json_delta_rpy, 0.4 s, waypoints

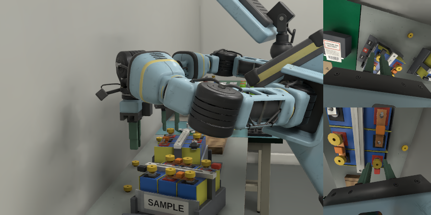R 524 -37 143, 0 0 -100, 88 47 0, 33. L 456 404 203, 0 0 -100, 18 -98 0, 16. Base. Camera -34 1432 511, 37 -91 -18, -93 -37 -2

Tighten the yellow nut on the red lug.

{"right": {"position": {"x": -0.3, "y": 0.5, "z": 0.3}, "rotation": {"roll": 0.0, "pitch": 0.0, "yaw": 34.4}, "grip": 0.00}, "left": {"position": {"x": -0.2, "y": 0.0, "z": 0.0}}, "base": {"forward": -0.1, "left": 0.0, "turn_left": 0.0}}
